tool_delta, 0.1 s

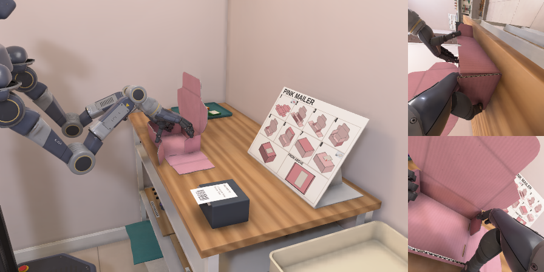R -116 493 1199, 14 99 3, 95 -14 27, 96, tips 13 -26 117, 21 106 124, 4 113 123, -12 107 122, -28 105 102. L -166 534 1407, 68 69 25, -39 6 92, 19, tips 15 -31 124, 21 -66 126, 4 -63 125, -12 -61 122, -28 -61 109. Base. Camera 1419, 0 38 93, 100 0 0

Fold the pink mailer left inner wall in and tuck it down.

R501501503502500500500t500500500i500500500m503500502r500500500l500499500 L499500503499500499503t500503500i500501500m500498500r500495500l500494500 B500500500
